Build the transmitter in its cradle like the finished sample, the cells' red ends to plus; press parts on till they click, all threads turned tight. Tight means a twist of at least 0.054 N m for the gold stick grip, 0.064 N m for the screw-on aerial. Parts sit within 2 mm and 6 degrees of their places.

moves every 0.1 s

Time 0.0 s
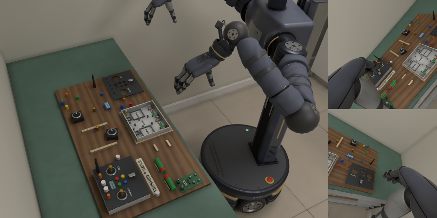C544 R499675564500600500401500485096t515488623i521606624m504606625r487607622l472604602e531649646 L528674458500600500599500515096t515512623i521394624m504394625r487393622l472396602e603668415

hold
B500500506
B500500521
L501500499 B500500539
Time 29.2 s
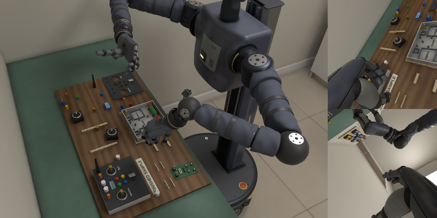C544 R459656463448481417582516445096t515488623i521606624m504606625r487607622l472604602e454660595 L497722435500600500599500484023t514473624i523434625m507435625r490460566l479460559e592678394

R467508509496524444500e499509502
R471517513496524446500e499509502
R474525516497524447500e499510502
R479531519497524450500e499510503
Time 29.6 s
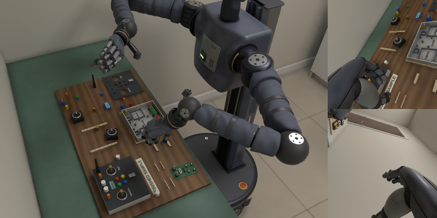C544 R446667470427534441544457421096t515488623i521606624m504606625r487607622l472604602e454663596 L497722435500600500599500484023t514473624i523434625m507435625r490460566l479460559e592678394

R485535522498524453500e500507502
R491536524499525456500e500505501
R496537526500525460500
R501536527501525464500
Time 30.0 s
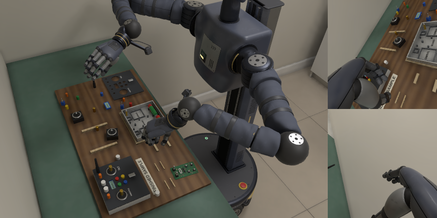C544 R443683480442572463487447416096t515488623i521606624m504606625r487607622l472604602e453667597 L497722435500600500599500484023t514473624i523434625m507435625r490460566l479460559e592678394

R504534528503524467500
R508531529504523471500
R510528528504522475500
R511524527504521479500
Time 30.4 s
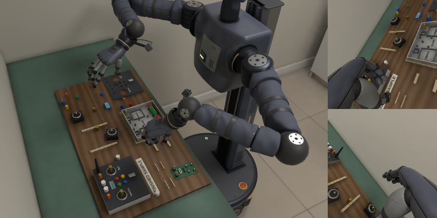C544 R448699495474595484435470430096t515488623i521606624m504606625r487607622l472604602e453670598 L497722435500600500599500484023t514473624i523434625m507435625r490460566l479460559e592678394

R511521525505519482500
R511518523506516485500
R510514521505514487500
R509511518505512490500
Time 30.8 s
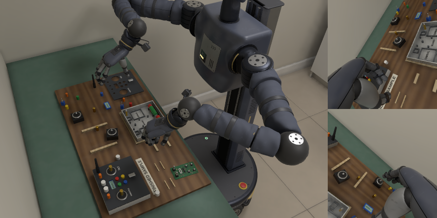C544 R452706504491599494417490445096t515488623i521606624m504606625r487607622l472604602e454671598 L497722435500600500599500484023t514473624i523434625m507435625r490460566l479460559e592678394

R508508514504509493500
R506505510503507495500
R503503507502505497500
R502502504501502498500
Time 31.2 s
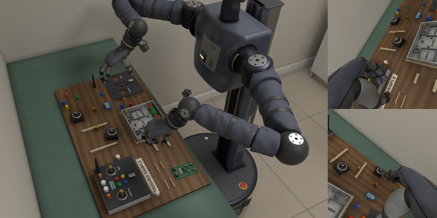C544 R455709510499600499411499455096t515488623i521606624m504606625r487607622l472604602e454671598 L497722435500600500599500484023t514473624i523434625m507435625r490460566l479460559e592678394

hold
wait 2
Ri499500500m500496500
Ri498500500m500476497r500484501l500495502
Ri496500500m501449480r500456492l502471507
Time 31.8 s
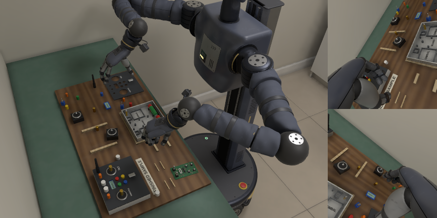C544 R456709510500600500411500455096t515488623i520606624m504599625r487604622l472603603e454671599 L497722435500600500599500484023t514473624i523434625m507435625r490460566l479460559e592678394

Ri495500500m502445456r502438465l506442492
Rm502465456r503451448l507441464
Rm501487472r503477457l505466455
Rr501496479l501492465
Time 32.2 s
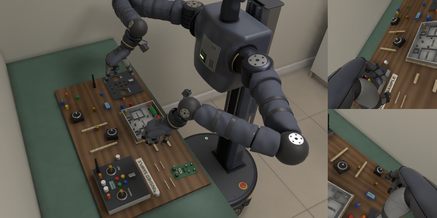C544 R456709510500600500411500455072t515488623i515604624m506545579r490540575l479538575e454671599 L497722435500600500599500484023t514473624i523434625m507435625r490460566l479460559e592678394

Rm500499495l500500488
R500501500501501500500t500502501i500498501r500501496l500500495
R500508500503505501500t500510501i500489501
R500519499505511501500t500512501i500488501l500501498
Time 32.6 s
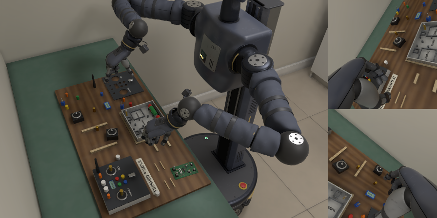C544 R456710510500600502409500458067t515490624i515600625m506544575r490540567l478539561e453672597 L497721436500600500599500484023t514473624i523434625m507435625r490460566l479460559e592678394

R500534498508520500500t500513501i500488500r500500499
R500545497511527500500i500490500e493507454
R500545497512526499500i500489500e495497455
R499539498510521499500t500503498i500489500e498494462
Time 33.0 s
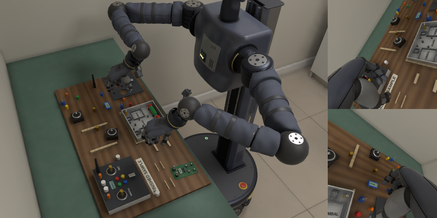C544 R456725510502599514401504487047t515504626i515586626m506544574r490540566l478539560e451674580 L497721435500600500599500484023t514473624i523434625m507435625r490460566l479460559e592678394

R499529500506513499500t500508499i500489500e500492477
R500521501t500510500i500488500e501492487
R500511501500501500500t500511500i500493500e500494496
Rt500511500i500494500
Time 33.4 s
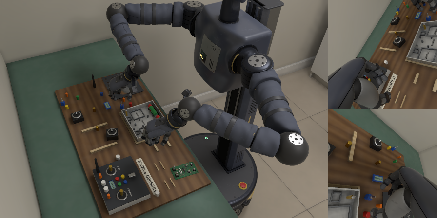C544 R455737510506598521400505504030t515513625i516571626m506544574r490540566l478539560e451671573 L497722435500600500599500484023t514473624i523434625m507435625r490460566l479460559e592678394

Rt500510500i500496500
R501501500t500510500
Rt500507499i500489498m500500499r500500499l500500499
R500500500t499501500i499499500m500499500l501500500
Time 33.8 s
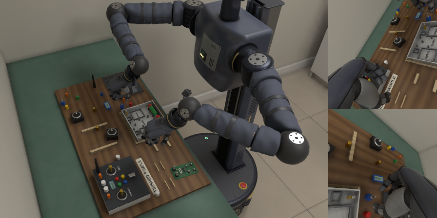C544 R456737510506598521400505504015t515525624i516566626m506544574r490540566l478539560e451671573 L497722435500600500599500484023t514473624i523434625m507435625r490460566l479460559e592677394

Rt500502500
Rm500500501
hold
hold
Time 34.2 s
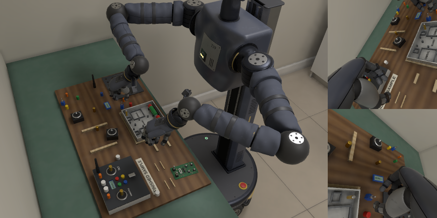C544 R456737510506598521400505504014t515526624i515566626m506544575r490540566l479539560e451671573 L497722435500600500599500484023t514473624i523434625m507435625r490460566l479460559e592677394

hold
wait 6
R500511500500498500500
R500522501500496500500
R501525501
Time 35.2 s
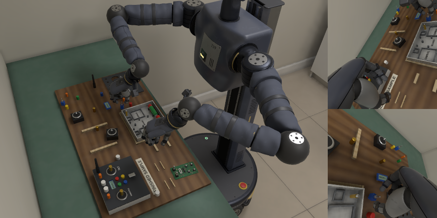C544 R456742510505598521400505501014t515526624i515566626m506544575r490540566l479539560e451674573 L497722435500600500599500484023t514473624i523434625m507435625r490460566l479460559e592677394

R500521501500499500500t500505500i501494500
R500512500
Rt500505500i501493500
Rt500505500i501493500
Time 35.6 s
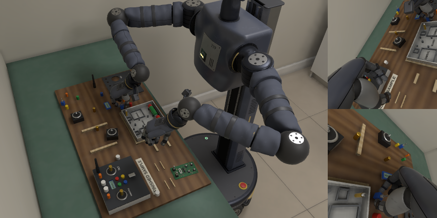C544 R456748510505598521400505500005t515531624i516560626m506544575r490540566l479539560e451677573 L497722435500600500599500484023t514473624i523434625m507435625r490460566l479460559e592677394

Ri500494500
Rt499500500i500497499
Rt500506498i501493497m500500499l500500499
Rt501512496i502489495m500500497r500500497l500500497
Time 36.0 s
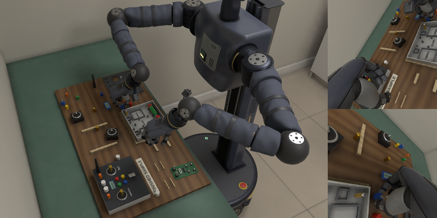C544 R456748510505598521400505500004t515532625i516557625m506544574r490540566l479539559e451677573 L497722435500600500599500484023t514473624i523434625m507435625r490460566l479460559e592677394

Rt502516495i502486495
Rm500500497r500500497
Rm500500497r500500497l501500498
Rm500500497l501501498
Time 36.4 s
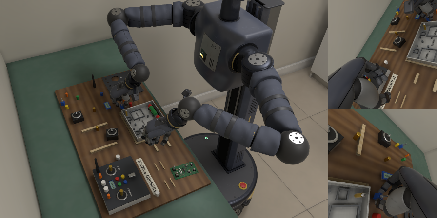C544 R456748510505598521400505500002t515533624i516557626m506544570r490540562l479539556e451677573 L497722435500600500599500484023t514473624i523434625m507435625r490460566l479460559e592677394

R500498500m500500497r500500497l501501498
R500487499500499500500m500500497r500500497l500500498
R502474498500496500500
R506467491500485500500m500500497r499501497l500500498e500477503
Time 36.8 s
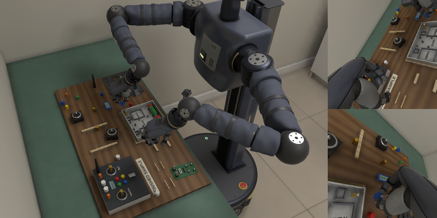C544 R456740509504598521400505494002t515533624i516557626m506544567r491540559l479540554e451674574 L497722435500600500599500484023t514473624i523434625m507435625r490460566l479460559e592677394

R510467482500473500500e500474503
R514476476500463500500m500500497l500501498e501480503
R516487472500457500500e501488504
R516496471500454500500m500501497r500502499l500501499e501496504
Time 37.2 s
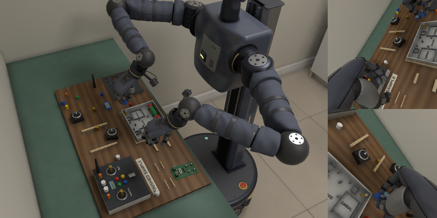C544 R462732498492598520420506441002t515533624i516557626m506544564r490541557l479541552e451665575 L497722435500600500599500484023t514473624i523434625m507435625r490460566l479460559e592678394

R516499470500453500500e500497506
R517500470499452499500e500498507
R517501470499452499500e500500504
R516501470499452500500e500497500
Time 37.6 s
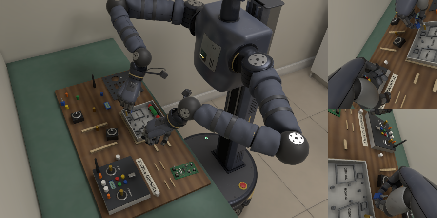C544 R469731485481598510479506403003t515533624i516557626m506545563r490542556l478541551e451664576 L497721435500600500599500484023t514473624i523434625m507435625r490460566l479460559e592678394

R516502471499453500500
R514506472499456499500
R512512476499462499500
R508520484499475499500
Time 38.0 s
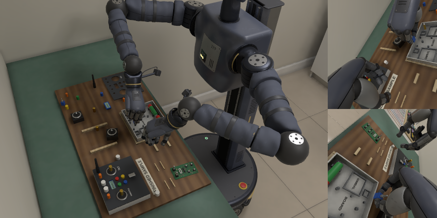C544 R475735473479598497538506408003t515533624i516557626m506545563r490542556l478541551e451664570 L497722435500600500599500484023t514473624i523434625m507435625r490460566l479460559e592678394

R503524492499487500500
R501516498500495500500
hold
R501500500
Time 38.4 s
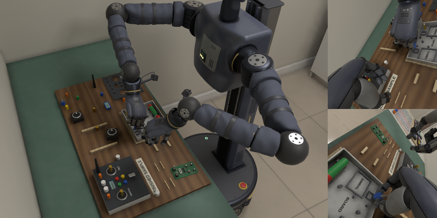C544 R475741472479598496545506411003t515533624i516557626m506545563r490542556l478541551e451669568 L497722435500600500599500484023t514473624i523434625m507435625r490460566l479460559e592678394

hold
R500501500500500499500
R499503499504500497500
R498505498509501494500
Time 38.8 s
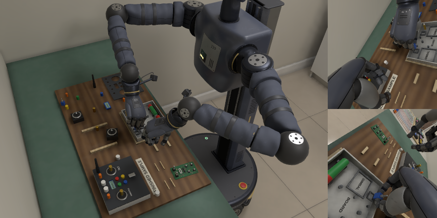C544 R475741472481598498545507411003t515533624i516557626m506545563r490542556l478541551e451669567 L497722436500600500599500484023t514473624i523434625m507435625r490460566l479460559e592678394

R499506496512501492500
R499507496513501491500
R500508498510501493500e503504483
R500508499506501496500
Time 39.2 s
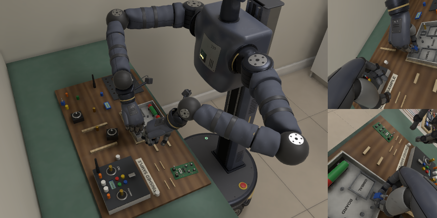C544 R475744471493599515545517412003t515533624i516557626m506545563r490542556l478541551e453671559 L497722435500600500599500484023t514473624i523434625m507435625r490460566l479460559e592678394

R499505498
R498502497500500500500
R499501499496500503500
R501501502491500505500
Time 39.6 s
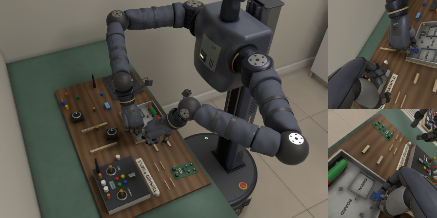C544 R475746470491599513544516412003t515533624i516557626m506545563r490542556l478541551e453672558 L497722435500600500599500484023t514473624i523434625m507435625r490460566l479460559e592678394

R502501504489500505500
R502502504490500505500
R502503504492500505500
R502504503493500504500
